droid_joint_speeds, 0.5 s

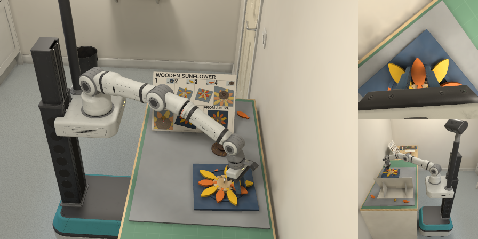R joints 31 76 33 0 57 1, 760 -423 53, 22 -13 -97, -54 -84 0, 33. Torso joints 518. Base. Camera 550 -1638 1339, -4 79 -61, 100 6 1

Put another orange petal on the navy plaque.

[0.00, 0.05, -0.03, 0.00, -0.02, 0.00, 0.77, 0.000, 0.000, 0.000, 0.000]
